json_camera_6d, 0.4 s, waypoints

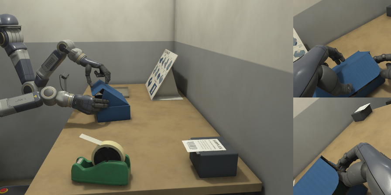R -188 24 1144, 73 11 67, 65 20 -74, 1, tips 15 36 124, 23 52 126, 6 51 126, -10 43 56, -22 42 51. L -228 -70 1214, 24 97 3, -97 24 0, 58, tips 15 -10 125, 24 -84 125, 7 -84 125, -10 -40 66, -21 -40 59. Base. Camera 422, -1 -96 -27
{"right": {"position": [-0.188, 0.024, 1.144], "rotation": [0.212, -0.974, -0.077, 0.648, 0.199, -0.735], "gripper": 0.001, "thumb": [0.015, 0.036, 0.124], "index": [0.023, 0.052, 0.126], "middle": [0.006, 0.051, 0.126], "ring": [-0.010, 0.043, 0.056], "little": [-0.022, 0.042, 0.051]}, "left": {"position": [-0.228, -0.070, 1.214], "rotation": [0.010, 0.031, -0.999, -0.971, 0.239, -0.003], "gripper": 0.058, "thumb": [0.015, -0.010, 0.125], "index": [0.024, -0.084, 0.125], "middle": [0.007, -0.084, 0.125], "ring": [-0.010, -0.040, 0.066], "little": [-0.021, -0.040, 0.059]}, "base": [0.000, 0.000, 0.000]}

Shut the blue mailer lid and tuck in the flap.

{"right": {"position": [-0.188, 0.028, 1.145], "rotation": [0.218, -0.973, -0.072, 0.651, 0.200, -0.732], "gripper": 0.000, "thumb": [0.014, 0.047, 0.121], "index": [0.022, 0.044, 0.122], "middle": [0.006, 0.047, 0.123], "ring": [-0.010, 0.043, 0.056], "little": [-0.022, 0.042, 0.051]}, "left": {"position": [-0.228, -0.059, 1.218], "rotation": [0.011, 0.032, -0.999, -0.972, 0.235, -0.003], "gripper": 0.058, "thumb": [0.015, -0.010, 0.125], "index": [0.024, -0.084, 0.126], "middle": [0.007, -0.084, 0.125], "ring": [-0.010, -0.040, 0.066], "little": [-0.021, -0.040, 0.059]}, "base": [0.000, 0.000, 0.000]}
